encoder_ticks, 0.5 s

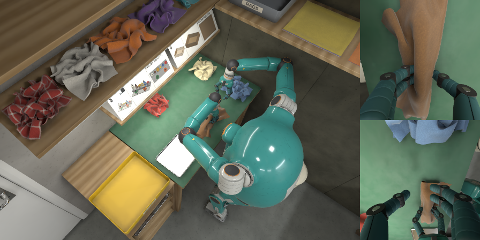R joints 41 80 -33 116 -89 81 42, 383 -310 103, 0 21 -98, -100 0 0, 40, tips 0 -29 146, 12 28 147, -12 28 147. L joints 83 3 -74 78 -110 88 90, 354 -152 25, 1 -1 -100, 100 0 1, 23, tips 0 32 145, 12 -9 146, -12 -9 145. Torso joints 477. Base. Camera 11 637 1422, 30 -41 -86, -79 -61 1
2512,2959,1672,3367,1039,2974,2527,40,0,-29,146,12,28,147,-12,28,147,2993,2086,1203,2935,793,3048,3067,23,0,32,145,12,-9,146,-12,-9,145,477,0,0,2048

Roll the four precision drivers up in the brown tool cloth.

2512,2960,1673,3367,1040,2974,2527,39,0,-29,146,12,28,147,-12,28,147,2992,2087,1204,2937,797,3050,3067,8,0,27,144,12,-6,145,-12,-6,145,477,0,0,2048
